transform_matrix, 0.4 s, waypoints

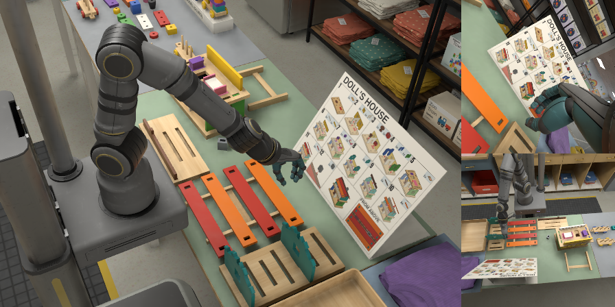R 425 -150 172, 7 -19 -98, 100 3 7, 17, tips 13 24 105, 20 54 105, 5 54 105. Base. Camera -86 -856 1103, 32 64 -70, 90 -44 0
matrix: -0.016 0.997 0.071 0.425 0.982 0.029 -0.187 -0.150 -0.189 0.066 -0.980 0.172; gripper: 0.017; thumb: 0.013 0.024 0.105; index: 0.020 0.054 0.105; middle: 0.005 0.054 0.105
base: 0.000 0.000 0.000

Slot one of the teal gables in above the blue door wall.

matrix: 0.001 0.997 0.083 0.386 0.971 0.019 -0.239 -0.267 -0.240 0.081 -0.967 0.157; thumb: 0.013 0.025 0.105; middle: 0.005 0.054 0.106
